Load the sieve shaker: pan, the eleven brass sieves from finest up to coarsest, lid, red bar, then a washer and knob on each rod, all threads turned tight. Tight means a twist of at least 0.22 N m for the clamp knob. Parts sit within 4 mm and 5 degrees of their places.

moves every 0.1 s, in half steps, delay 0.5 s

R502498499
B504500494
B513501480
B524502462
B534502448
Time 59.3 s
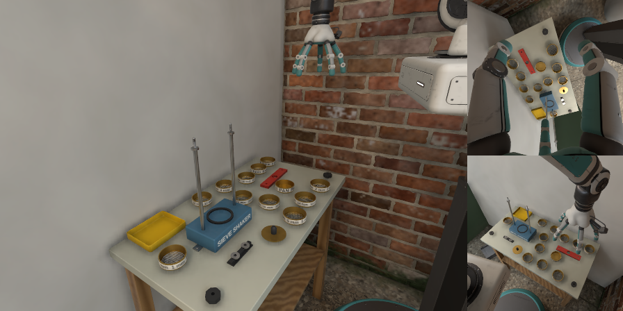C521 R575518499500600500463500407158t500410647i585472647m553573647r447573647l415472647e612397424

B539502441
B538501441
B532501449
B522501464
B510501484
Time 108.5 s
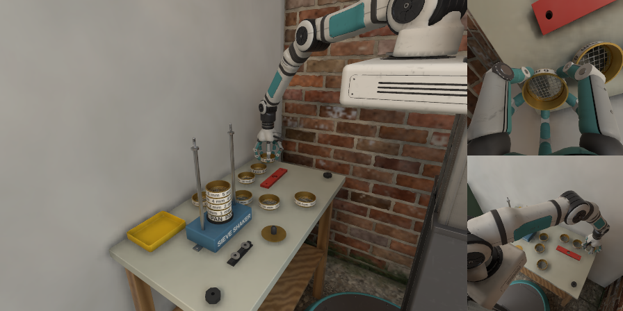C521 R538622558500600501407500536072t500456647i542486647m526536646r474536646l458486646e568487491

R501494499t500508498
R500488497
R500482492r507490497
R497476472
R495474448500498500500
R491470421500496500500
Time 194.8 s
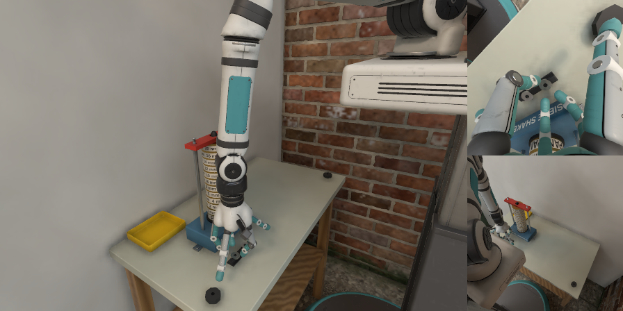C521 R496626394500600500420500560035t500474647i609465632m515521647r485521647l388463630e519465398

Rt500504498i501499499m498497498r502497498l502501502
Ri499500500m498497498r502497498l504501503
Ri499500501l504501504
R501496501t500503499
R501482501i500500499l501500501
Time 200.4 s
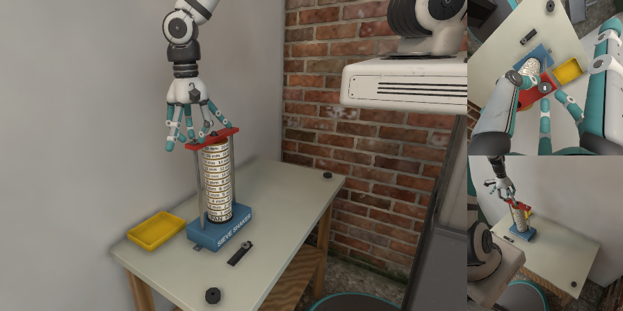C521 R472547413500600500419500559041t500471647i611464631m516523647r483523647l393465635e546415412

R511572421499468501500
R521584433499466501500
R522588443499464501500
R521584453499462501500
R519580460499462501500
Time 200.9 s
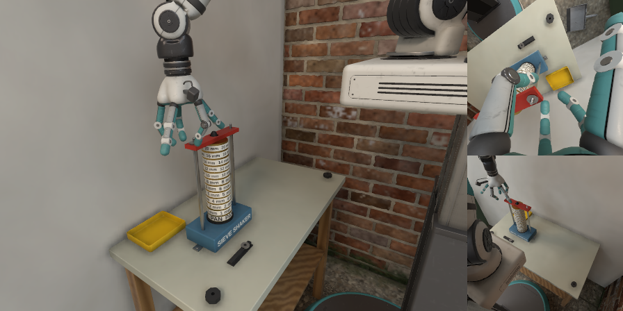C521 R469550397501600501409500542048t500468647i613463629m519526647r481526647l393465635e543418404

R518574464500462500500
R518572467500460500500
R517570469499460501500
R517570472499462501500
R515568473499462501500
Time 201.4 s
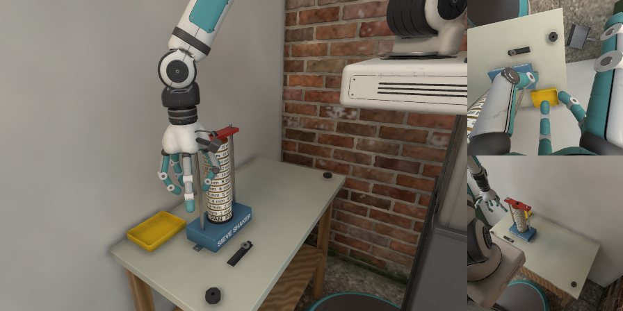C521 R474573382500600500401500510048t500468647i613463629m519526647r481526647l393465635e534429395

R517570472500460500500
R515570470500460500500
R515568473500462500500
R515568473499462501500
R515568473499462501500
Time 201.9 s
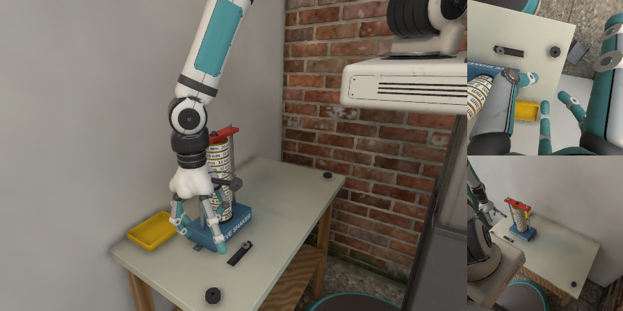C521 R478593374500600500403500474048t500468647i613463629m519526647r481526647l393465635e528443388

R512562476499466501500
R511554480499472501500
R508540489500482500500
R506526494500492500500
R504512499
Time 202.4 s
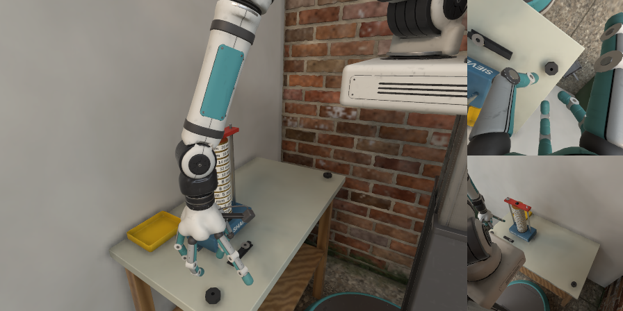C521 R481612366500600500419500441048t500468647i613463629m519526647r481526647l393465635e524458382

hold
hold
hold
R501506501
R501516501
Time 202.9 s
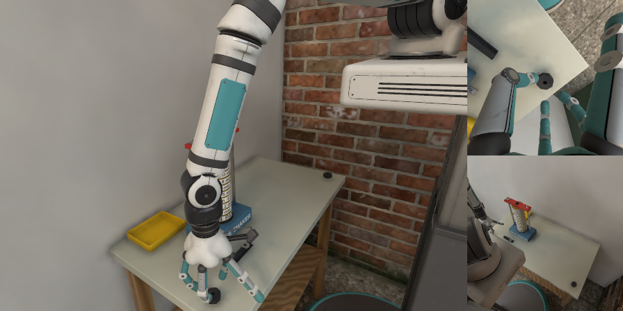C521 R482623363501600500429500430048t500468647i613463629m519526647r481526647l393465635e523468379

R501526501
R500530500t500502500m499499500r502498500l494498494
R503524500t500505500m497496500r504495500
R503514500t500505500m495493500
R503506500500498503500t500505500m497496500r504495499
Rt500505500m497496500r503495499
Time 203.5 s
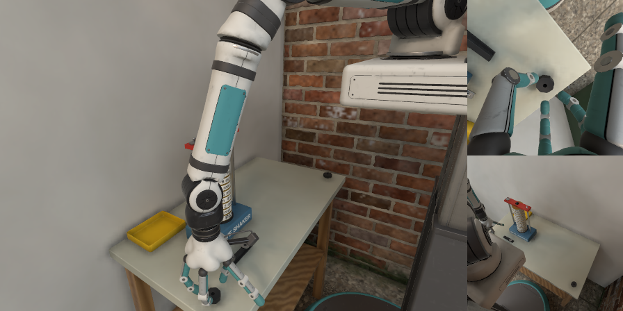C521 R482626363501600500428500430048t500468647i613463629m519526647r481526647l393465635e523471379

R503498500500500500500t500502499m499499499r502498499
Rt500506497i497501503m496495497r504494497l497499497
Rt500511494i494502505m494491495r506491495l500501500
R501496501t500513494i494502505m493491495r507490495l503501503
R501482501i494502505l505502504
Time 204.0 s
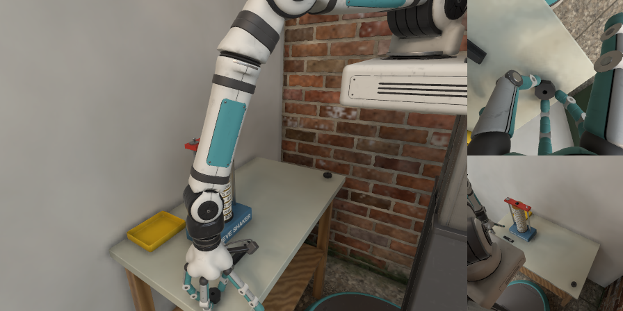C521 R482630363500600500429500430034t500475647i613463629m515521647r485520647l392465633e523475379

R503468500i494502505l504501503
R503458500t500511495i494502505r507491495l504501503
R503458500t500509496i494502504m495493497r506493496l504501503
R501472501t500508496i494502504
Ri494502504l502500501
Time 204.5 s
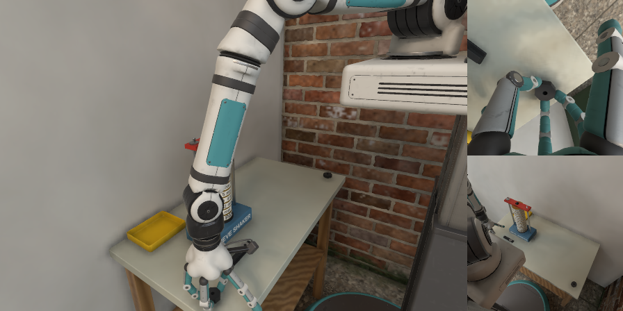C521 R482629363500600500429500430030t500477646i607465634m514519646r486519646l396466637e523474379

Ri493502504r505493496
hold
R503496500
R501484501500498500500i496501502m495494496
R501470504500494500500
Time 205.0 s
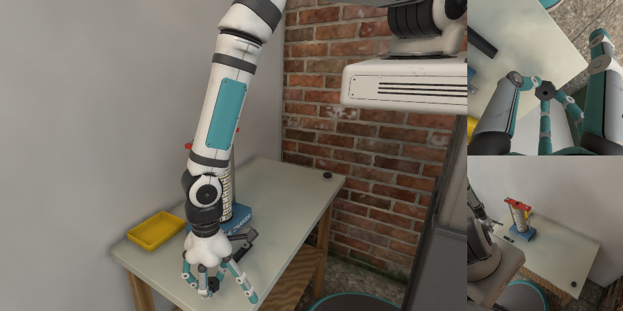C521 R482622363500600500429500430031t500477646i598468640m514519646r487519646l401468640e523467379

R497450511500484500500
R495436520500472500500i498501501m495494497
R492426526500466500500
R493426530500462500500t500510495m494493496r506492495
R492424528500460500500t500512494m493492495r507491494
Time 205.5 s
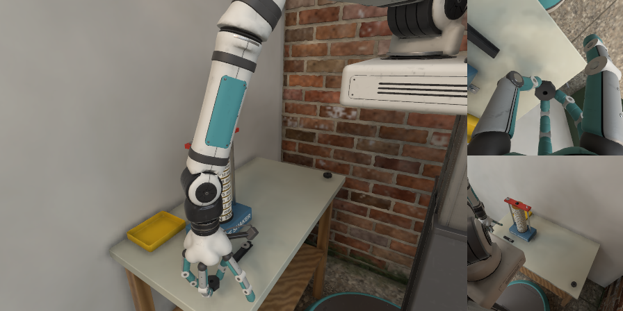C521 R482619363500600500430500428031t500476646i592470644m514519646r486519646l404468643e524464380

R492424528500460500500t500513494m492491495r508489494
R492424528500462500500
R492426528500462500500
R490426530500462500500
R492424531500460500500
